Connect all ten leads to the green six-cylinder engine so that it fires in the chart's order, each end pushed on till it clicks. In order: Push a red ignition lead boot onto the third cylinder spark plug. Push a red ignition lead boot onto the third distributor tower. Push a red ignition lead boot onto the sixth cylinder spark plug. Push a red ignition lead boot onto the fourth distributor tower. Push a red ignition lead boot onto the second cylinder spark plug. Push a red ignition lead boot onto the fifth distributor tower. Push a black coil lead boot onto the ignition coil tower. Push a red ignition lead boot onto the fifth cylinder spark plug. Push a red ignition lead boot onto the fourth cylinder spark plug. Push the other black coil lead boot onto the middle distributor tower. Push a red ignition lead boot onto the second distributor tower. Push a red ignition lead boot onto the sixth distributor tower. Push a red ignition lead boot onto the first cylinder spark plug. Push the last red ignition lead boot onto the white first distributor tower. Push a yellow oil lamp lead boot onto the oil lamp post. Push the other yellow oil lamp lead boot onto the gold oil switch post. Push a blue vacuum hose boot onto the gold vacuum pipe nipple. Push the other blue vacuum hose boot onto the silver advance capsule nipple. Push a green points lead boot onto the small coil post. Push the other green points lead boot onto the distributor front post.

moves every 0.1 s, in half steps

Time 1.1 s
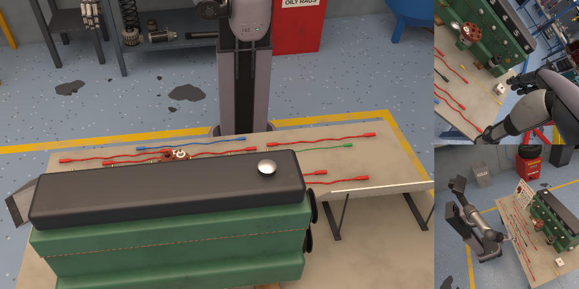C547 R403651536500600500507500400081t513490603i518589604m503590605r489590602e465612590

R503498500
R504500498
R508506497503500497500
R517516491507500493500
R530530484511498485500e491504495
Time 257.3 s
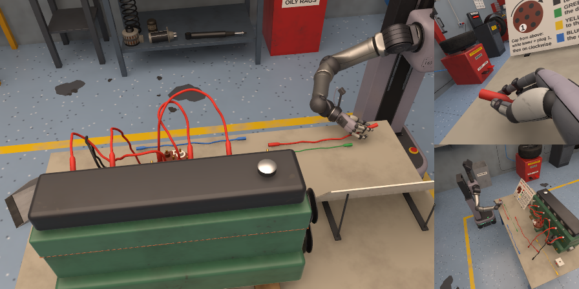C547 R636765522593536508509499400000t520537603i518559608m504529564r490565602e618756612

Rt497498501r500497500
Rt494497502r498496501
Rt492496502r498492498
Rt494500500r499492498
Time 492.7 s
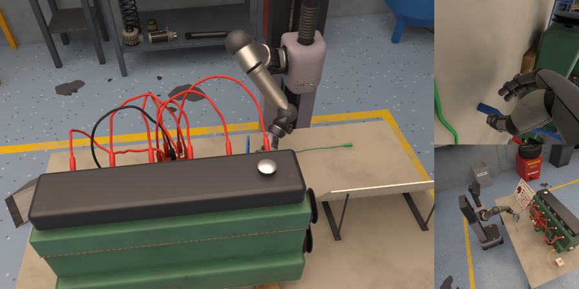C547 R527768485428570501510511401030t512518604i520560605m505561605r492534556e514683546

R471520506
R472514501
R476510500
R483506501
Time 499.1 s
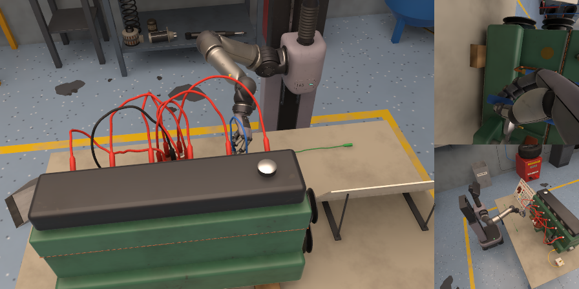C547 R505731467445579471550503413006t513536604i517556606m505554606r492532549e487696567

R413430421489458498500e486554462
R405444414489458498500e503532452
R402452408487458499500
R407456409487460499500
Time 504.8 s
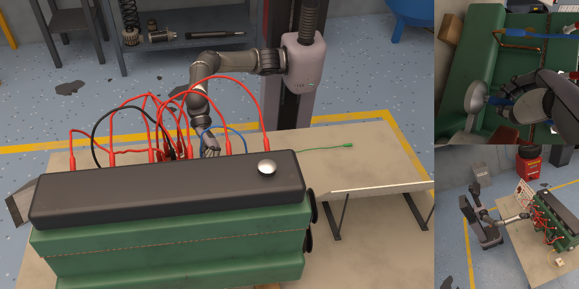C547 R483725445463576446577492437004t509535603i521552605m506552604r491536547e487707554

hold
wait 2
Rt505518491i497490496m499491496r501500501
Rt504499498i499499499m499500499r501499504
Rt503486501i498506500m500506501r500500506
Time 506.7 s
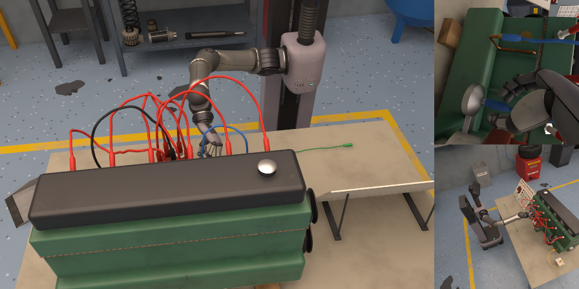C547 R485723448463576446577492436026t513520604i520559605m505559605r492534556e486706556

R530478538
R521484525
hold
hold
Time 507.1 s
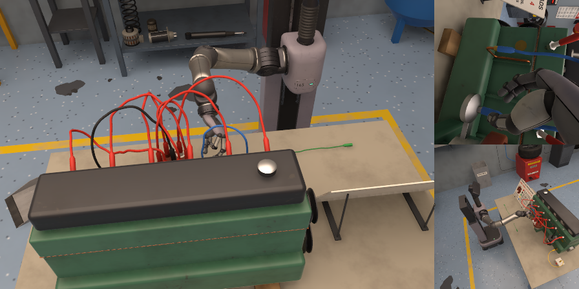C547 R489720452463576446577492436026t513520604i520559605m505559605r492534556e484706560

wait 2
Rt500499501i500502501m500499500
Rt500493502i499509502m499493497
Rt500482501i497519501m499480481
Rt500475499i496525499m499480468
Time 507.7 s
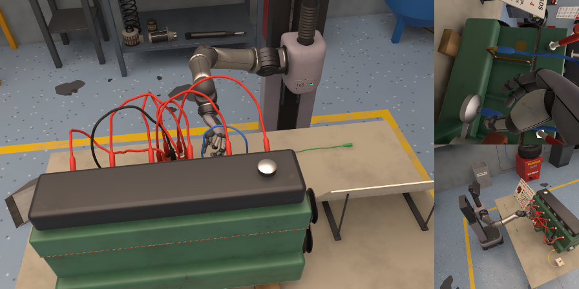C547 R489720452463576446577492436037t513509606i518572607m503544594r492534556e484706560

Rt500477497i496520497m501487467
Ri495512497m501497478
Rt500493498m500498490
Rm500499495
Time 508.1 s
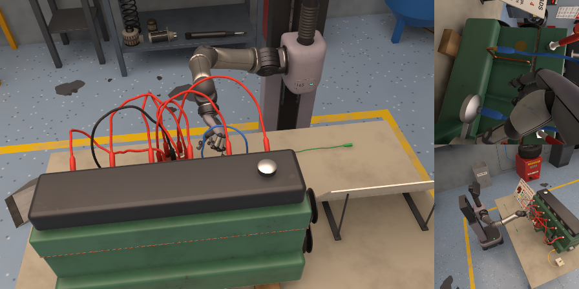C547 R489720452463576446577492436059t513491603i513588604m505536565r492534556e484706560

Rm500500496
Rt500501500i500499500
R525504512503504494500t500508500i500492501
R561514528506508484500t500514496i500489497
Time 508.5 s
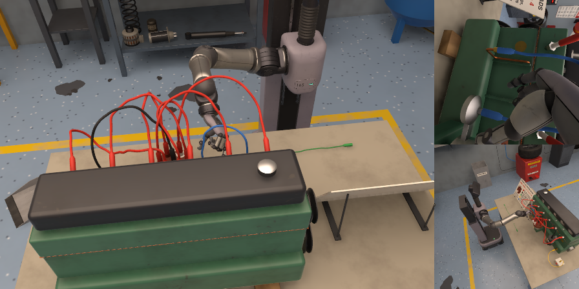C547 R490720453463576447576492436053t513495603i513583605m505537562r492534556e484706561

R597522545509512476500t500517488i500485488e484516526
R617528555511514470500t500513488i500488487e480530522
R626530558511514470500t500510491i500490490e482534516
R627530559513514468500t501509496i501490496
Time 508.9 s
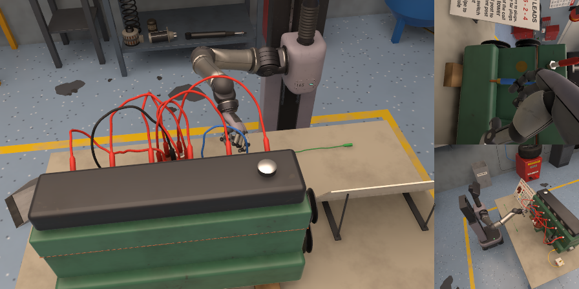C547 R508725461472584453570484430028t513512591i513567592m505537562r492534556e481709564

R627530559513516468500t501506499i501497499e492520506
R629530561513516468500t500503499i500497499m500500499r500500499e496512502
R627532559516516468500t500502500i500496500m500499500r500500499e500504494
R627532559516516468500r500501500
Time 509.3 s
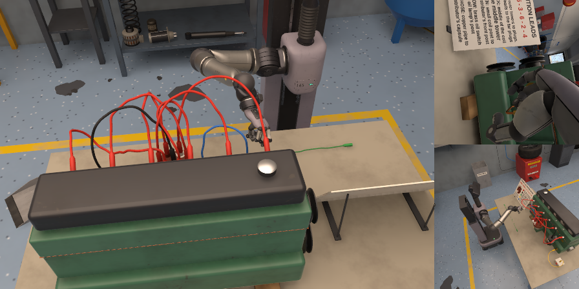C547 R525729469481590460561479424021t513516590i514563591m505537562r492534555e481712565

R627532559517516469500m500500501r500500501
R627532559517518469500t500502500
R627534559517518469500t500501500i500499500r500499500
R627534559517518469500t500503499i500496499m500500498r500500498
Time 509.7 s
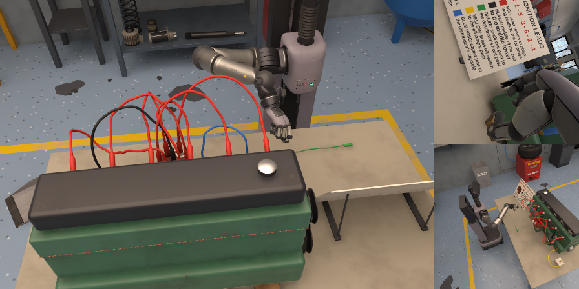C547 R548735479494595470549477416017t513519591i514559591m505537562r492533556e483708562

R627534559518518471500t500500499i500499500m501500500r500500499
R627532559520518472500t501503499i501497499m500500499r500501499
R626532558520518472500t501500501i500502501m500500501r500500501e553450456
R626532558520518472500e560452452
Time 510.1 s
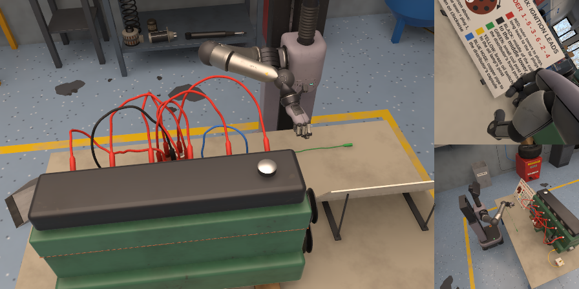C547 R568740488506598480537479410014t514520590i515558591m505537562r492534555e489699557

R625534559520518472500t500499501e567454450
R625538559521518474500
R622546557521518474500
R614560553523518475500
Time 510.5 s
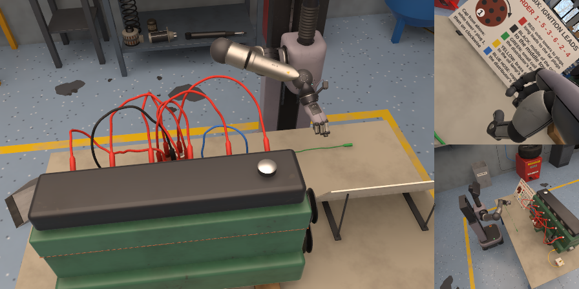C547 R587747497518598489526485405015t514520591i514559592m505537562r492534555e501692549

R604574549523518475500
R597590545524518476500
R591600542524518476500
R587606541524518476500
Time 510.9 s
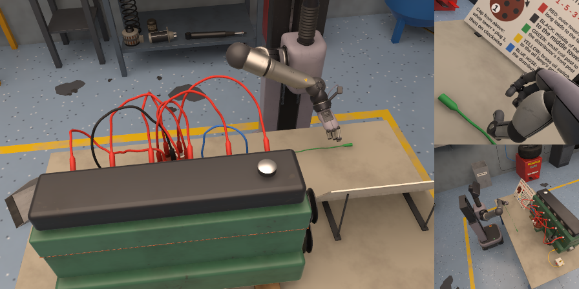C547 R602760504530595499515494401015t514520591i514559592m505537562r492534555e514691538

R571588535519514479500
R546556523
hold
hold
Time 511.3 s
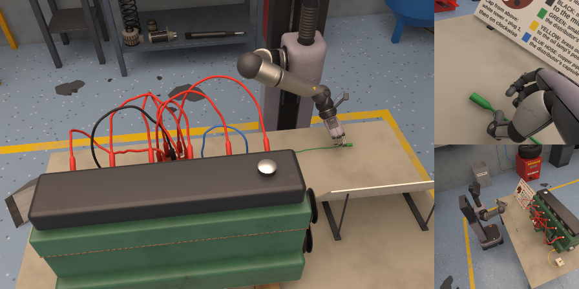C547 R610769508537593504510500400015t514520591i514559592m505537562r492534555e523696530

hold
hold
R504502501t500501500i500499500
R518514501501502501500t500502499i500498499
R534528501t500505498i500496498m500500497r500500498
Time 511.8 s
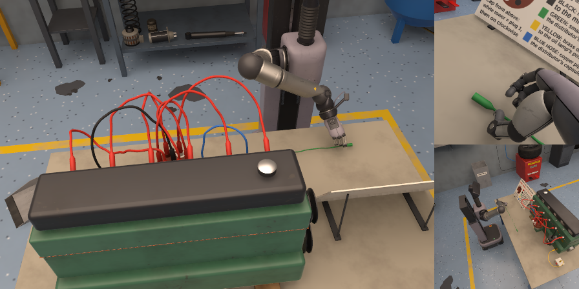C547 R611770508537593504509500400014t514521590i514558591m505537562r492534555e524696530

R538536502t500501499i500499499m501500500r500501500
R533536503499502501500t500503499i500497499m500500499r500500499
R520532502t500499501i500501501m500500502r500500501
R509526502
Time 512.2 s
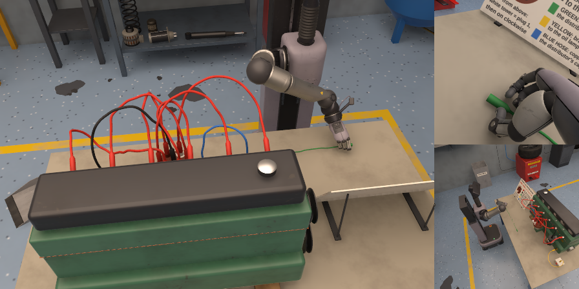C547 R616775508537593503508500400010t514523590i515556590m505537561r492534555e531699526

R503518500t500498501
R501510501
hold
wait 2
Rt500504501i500496501
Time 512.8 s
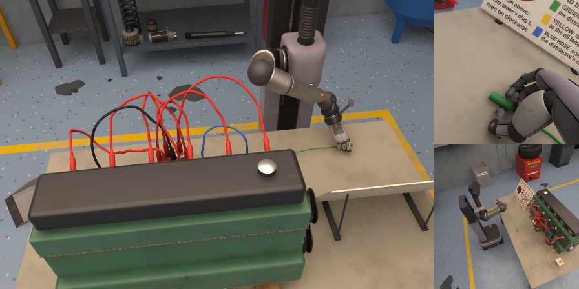C547 R616777508537593503508500400012t514522590i515557591m505537563r492534555e532700525

hold
Ri500496500
Rt500503500i501495500
Ri501495500
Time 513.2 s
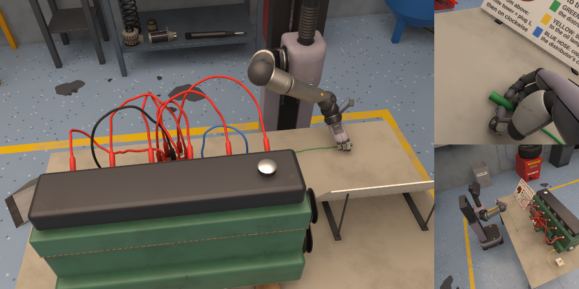C547 R616777508537593503508500400006t515526590i515552591m505537563r492534555e532700525

Rt499499500
Rt499496500i500495500
Rt500499500i500499500
Rt500503499i500498499m500500498r500500499
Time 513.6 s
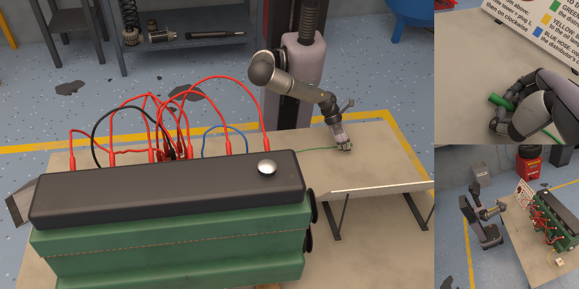C547 R616777508537593503508500400005t515524590i515548591m505537563r492534555e532700525

Rt500505499m500500497r500500497
Ri500498499
Rt500504499i500497499m500500497
Rm500500497r500500498
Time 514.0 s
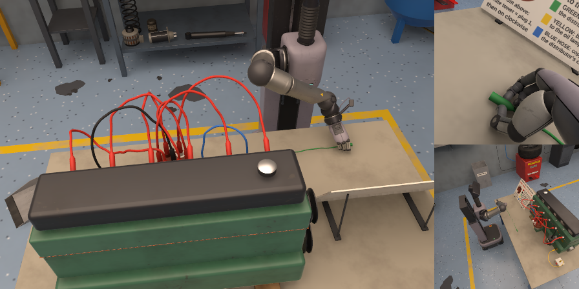C547 R616777508537593503508500400003t515527590i515548591m505537559r492534552e532700525

Rr500500498
Rm500500497r500500498
hold
Rt500504499i501496499m500500498r500501498
R500498500
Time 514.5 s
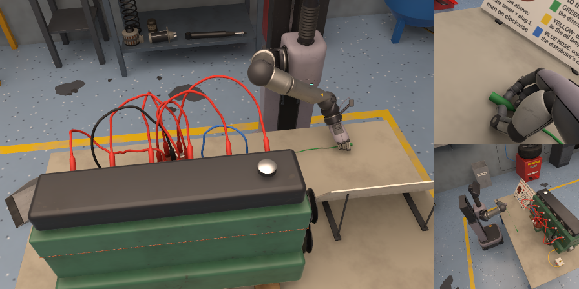C547 R616777508537593503508500400002t515527590i516547591m505537555r492534550e532700525

R500490500
R501482501
R501476501t500502499i500498499
R501478501m500500501
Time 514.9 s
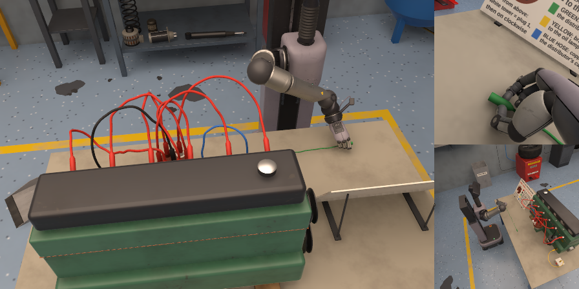C547 R616776508537593503508500400002t515527590i516547592m505537555r492535549e532699526

R501484501r500500501
hold
Rm500500501
hold
hold
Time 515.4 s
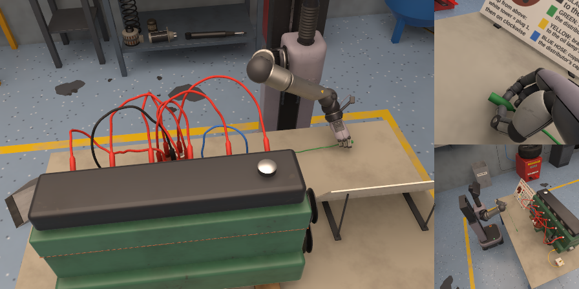C547 R616774508537593503508500400003t515527590i516548592m505537556r492535550e531698527

R492472488500498500500t501505499i501496498
R486444474497496500500t501506498i501494497m500501499r500500499
R481412461493490499500t501507498m500500498r500501498
R478392459487484499500i501493497
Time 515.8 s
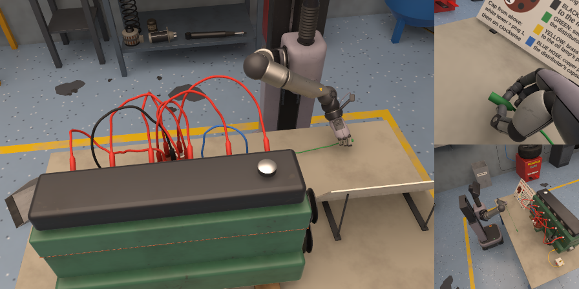C547 R614768505536593503510499400002t515528590i516547592m505537556r492535549e528695529

R475378459482476499500m500500498e433466550
R470368462479472500500r500501499e427472553
R462362471476468500500t501507497m500501498e421480557
R454360482476468500500e417488562
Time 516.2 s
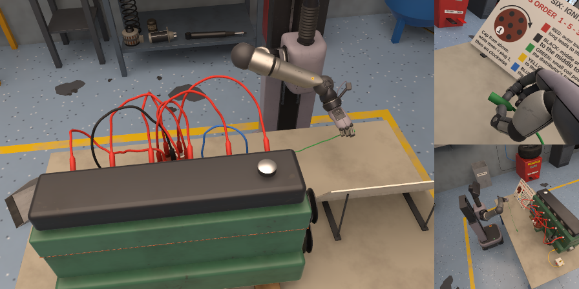C547 R610748498536593498523489403002t515528590i516547592m505537553r492536547e517690538

R446360497474468498500e414498565
R442362510474468498500e414508565
R437366521473468500500e415518563
R436368531475468501500e422524559
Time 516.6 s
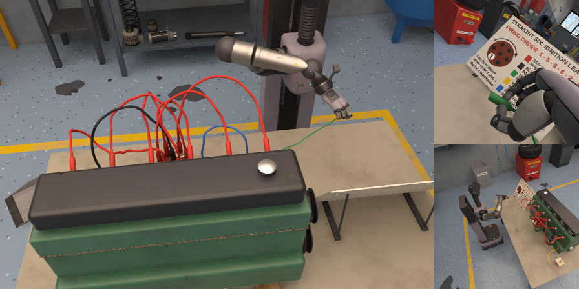C547 R601727498538592492539476411002t515528590i516547592m506538553r492537547e504690548

R435370538475468501500e430530553
R437368540476468500500t501508496i501492495
R441366532476468500500t501510495i502491494
R444366522475466501500t501511495i502489494
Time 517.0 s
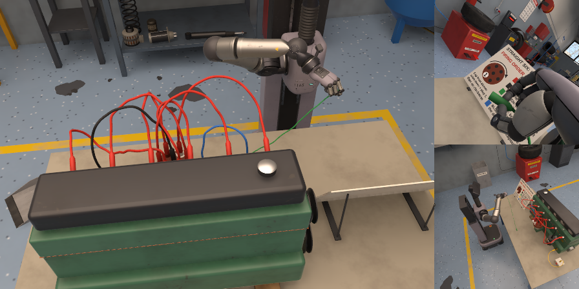C547 R591707504540591486553465422002t515528590i516547592m506538553r492537547e494694555

R452372514475466501500t501512494i502488493
R459386506472464501500t501508496i499492495r500500499
R469414504470462503500t501506497i499494496
R478444507466462504500
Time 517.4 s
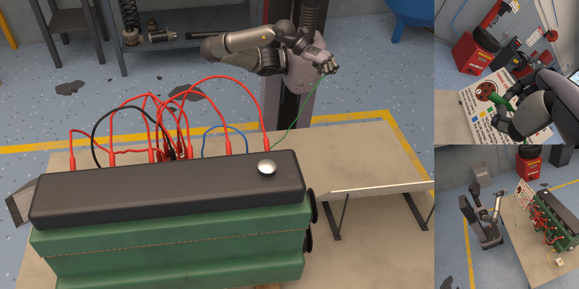C547 R584688505542589481566456439002t515528590i515547592m506538553r492537547e491696557

R486470509465462506500
R491486510465462506500
R493494510466460507500
R495498512465460509500
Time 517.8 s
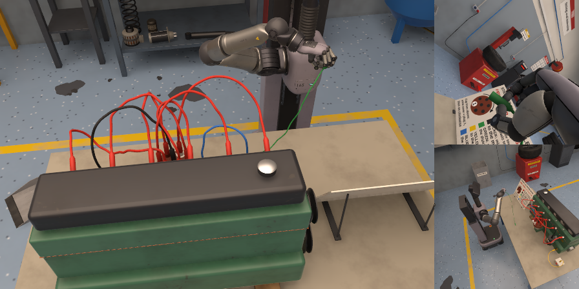C547 R581685506544586474578449463002t515528590i516547592m506538553r492537546e490699556

R495498512465460509500
R495496512464462510500
R495498512464462510500
R495498512465462512500e501520482
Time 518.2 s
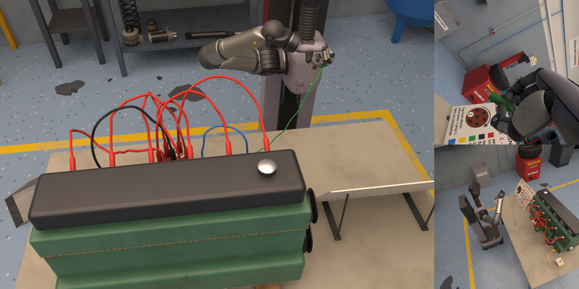C547 R580684508546583467585449490002t515528590i516547592m506538553r492537546e489702554

R495498512464462513500
R495498512464464513500
R496498510464464513500
R496498513462464514500
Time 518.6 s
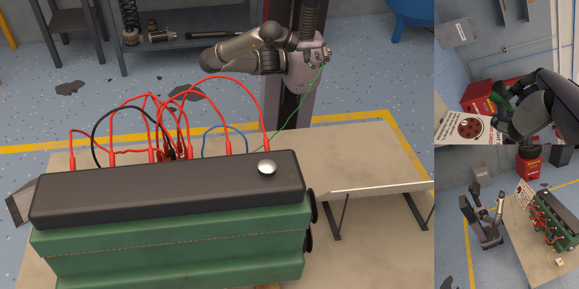C547 R579684509547579461588456516002t515528590i516547592m506538553r492537546e490704552

R495498512462466514500
R495498512463466517500
R495498512463466517500
R495498512463466517500
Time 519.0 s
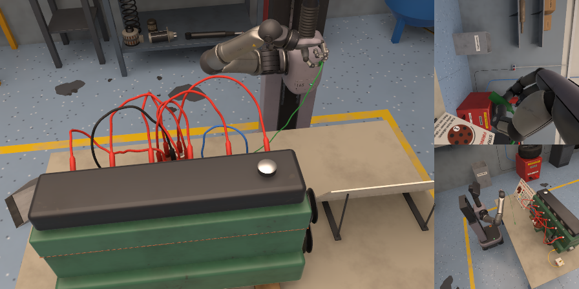C547 R578684511548575455587467537002t515528590i516547592m506538553r492537546e491705550

R495498512463468517500
R495498512463468520500
R495498512463468520500
R495498512461470522500
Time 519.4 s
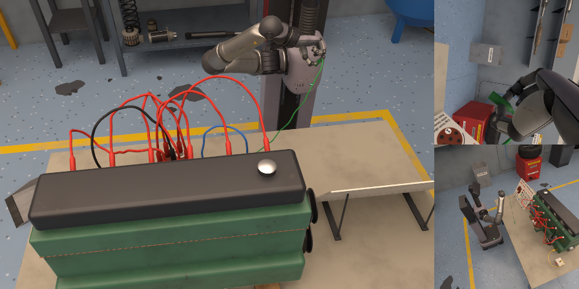C547 R577683512550569448580487559002t515528590i516547592m506538553r492537546e492704548

R495498512461470522500
R495498512461470522500
R495498512463472523500
R498498511461472524500
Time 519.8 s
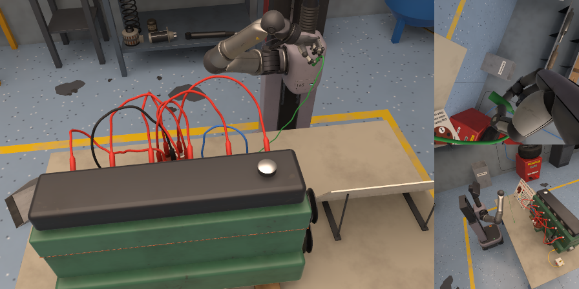C547 R576683514551564443569509572002t515528590i516547592m506538553r492537546e494702547

R495498512461472524500
R495498512461474524500
R495498512461474524500
R495498512460474526500
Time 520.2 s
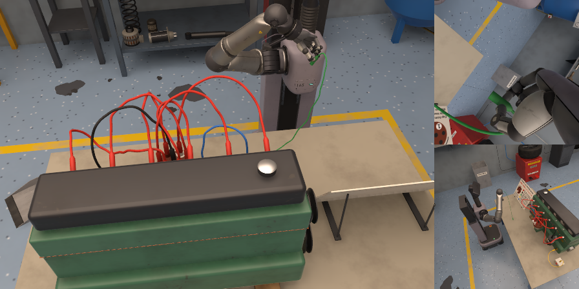C547 R575683515552558437556533576002t515528590i516547592m506538553r492537546e496699547

R495498512460476526500
R496498510463476526500e510490498
R498498509473484518500e507494495
R500500506484490512500
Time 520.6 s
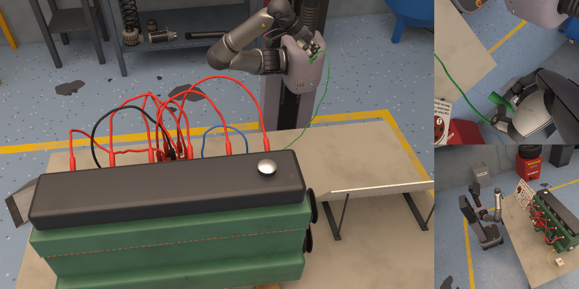C547 R574682516553553433542552574002t515528590i516547592m506538553r492537546e497698547

hold
R501500501
hold
hold
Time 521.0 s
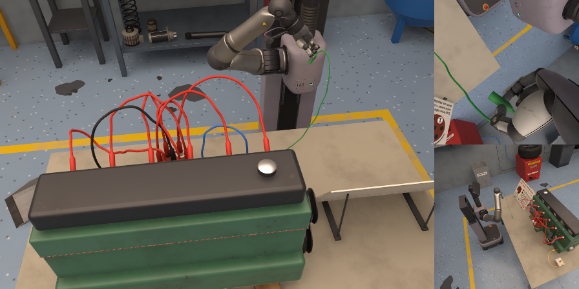C547 R574682517553551432538557573002t515528590i516547592m506538553r492537546e497698547

hold
hold
hold
R503492500
R503478500e500480500
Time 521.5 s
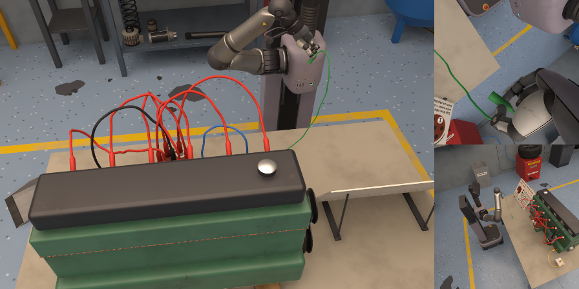C547 R574682517553551432538557573002t515528590i516547592m506538553r492537546e498697547

R503460500e499462501
R501444501e499446501
R501436501e501440501
R501438501e500442500
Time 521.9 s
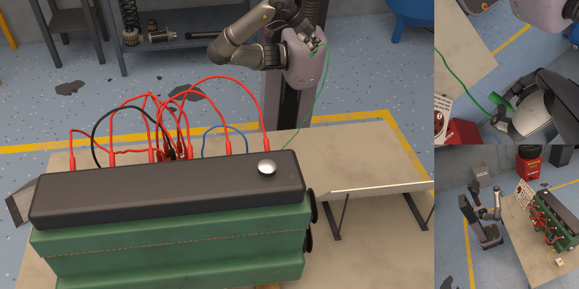C547 R574675517553551432538557573002t515528590i516547592m506538553r492537546e498691547

R503452500e497450500
hold
hold
R501496501
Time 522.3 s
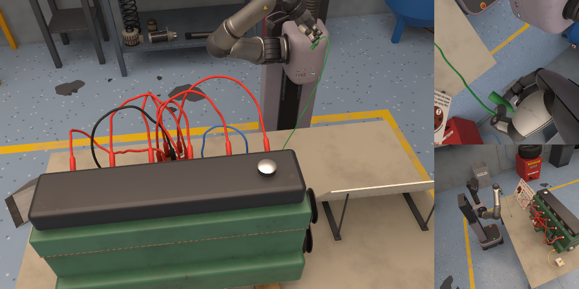C547 R574669517553551432538557573002t515528590i516547591m506538553r492537546e497684547

hold
hold
hold
hold
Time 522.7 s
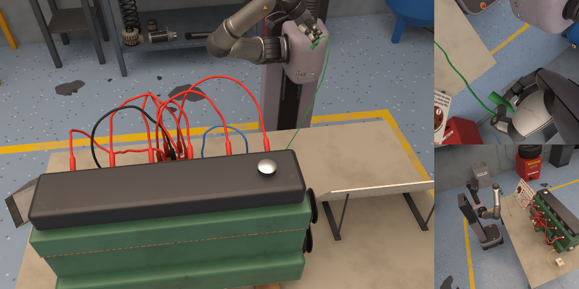C547 R574669517553551432538557573002t515528590i516547591m506538553r492537546e497684547

B501496500
B502489500
B503481500
B504474500
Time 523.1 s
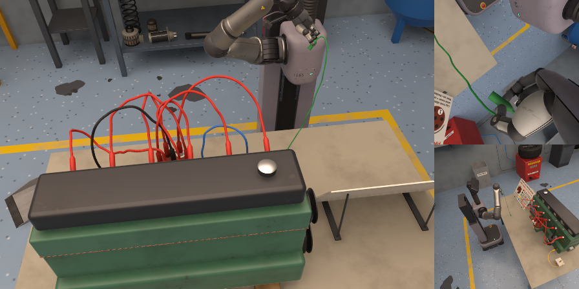C547 R571669516552551432538558573002t515528590i516547591m506538553r492537546e494684546

B505467500
B506460501
B508454501
B509448501
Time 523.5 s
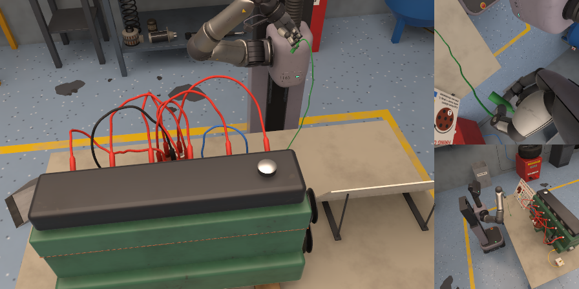C547 R555669512553551432538558573002t515528590i516547591m506538553r492537546e478684542

B509443500
B510438500
B511434501
B511430501
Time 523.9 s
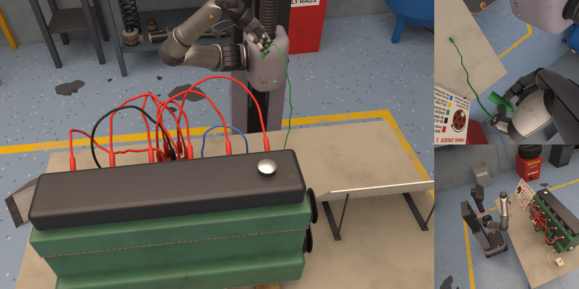C547 R531669505553551432538558573002t515528590i516547591m506538553r492537546e454684535

B511428501
B512426501
B513425501
B513424501
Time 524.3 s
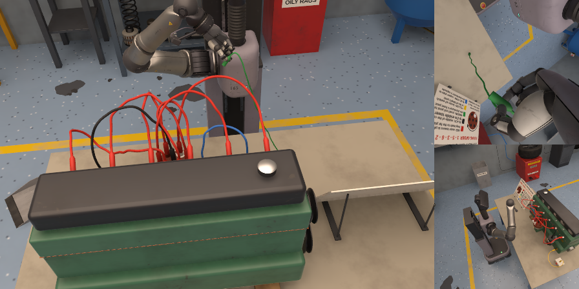C547 R501669497553551432537557573002t515528590i516547592m506538553r492537546e425684527

B512425500
B512426500
B511428501
R504498501 B511431501
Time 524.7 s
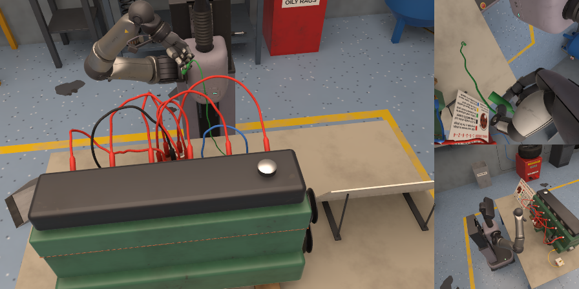C547 R471669489553551433537557573002t515528590i516547591m506538553r492537546e395684519

B511435501
B510439501
B509443501
B508449500
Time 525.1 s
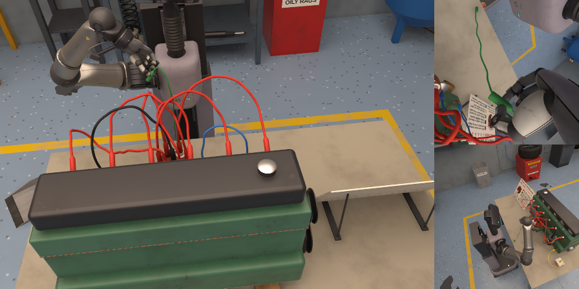C547 R447669482553551433537557573002t515528590i516547591m506538553r492537546e370684511

B507455500
B506461500
B505468501
B504475500
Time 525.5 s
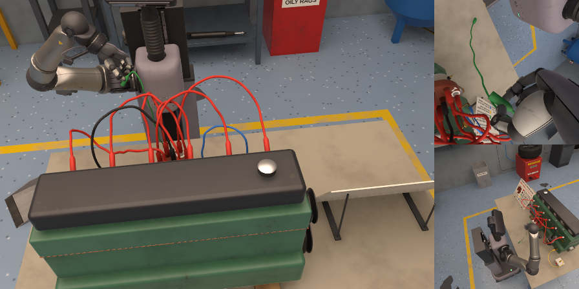C547 R430669478553551433537557573002t515528590i516547591m506538553r492537546e354684507

B503483500
B502490500
hold
hold
